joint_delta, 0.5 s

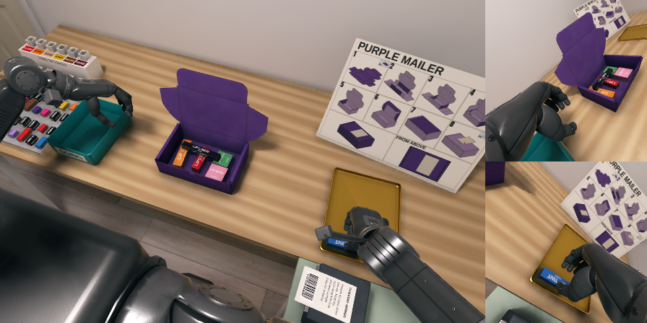R joints 24 95 -60 122 35 -30 60, 341 -414 67, 0 -1 -100, 100 4 0, 30, tips 15 25 124, 21 69 125, 4 69 125, -13 69 121, -28 71 109. L joints 14 41 -4 116 66 -75 -2, 427 232 144, 0 -28 -96, -86 49 -14, 36, tips 15 -21 124, 21 -72 125, 4 -72 125, -12 -73 122, -28 -75 109. Torso joints 336. Base. Camera 9 -253 754, 54 18 -83, 33 -94 2

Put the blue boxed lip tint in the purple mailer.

R483447474455413509553501t500500500i500500500m500500500r500500500l500500500 Lt500500500i500500500m500500500r500500500l500500500 B500500500
